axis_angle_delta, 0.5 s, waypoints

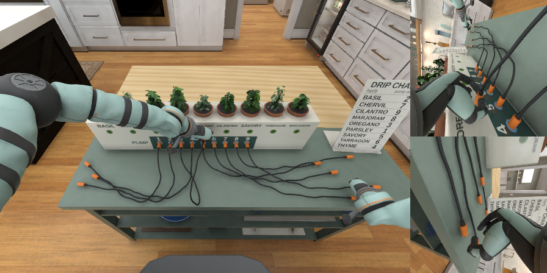R 364 -537 812, -2 -64 -77, 100 -3 0, 8, tips 15 25 91, 15 54 92, 5 37 62. L 551 5 889, 46 1 -89, -1 100 1, 3, tips 15 -28 90, 17 -49 92, 6 -38 52. Base. Head 0 45. Camera 117 -2 1411, 65 0 -76, 0 -100 0

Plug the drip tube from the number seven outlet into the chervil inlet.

right position: 0.0 0.4 -3.2; rotation: 0.05 -0.10 -0.99 3.0; gripper: 0.7; thumb: 0.0 0.1 -0.1; index: 0.0 -0.2 0.0; middle: 0.0 0.0 0.0
left position: 1.0 0.0 0.4; gripper: 0.0; thumb: 0.2 -0.8 -0.3; index: 0.0 0.8 -0.4; middle: 0.0 0.0 0.0
base: 0.0 0.1 0.0
